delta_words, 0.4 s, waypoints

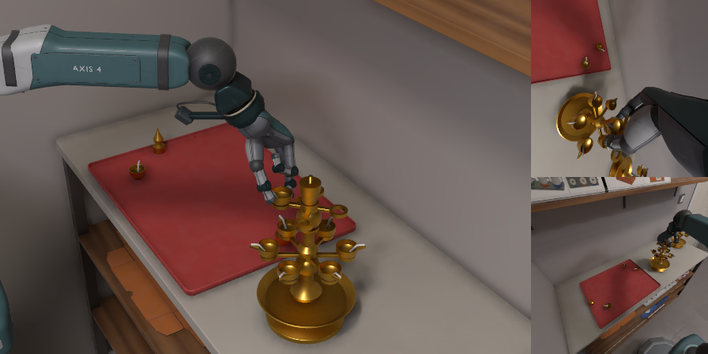R 24 683 992, 18 85 -50, 66 27 70, 18, tips 15 24 124, 15 69 125, 6 45 63. Base. Camera 930, 0 55 83, 100 0 0

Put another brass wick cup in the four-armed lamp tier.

R right 0 open 7t500496500i500504500m500500500 B500500500
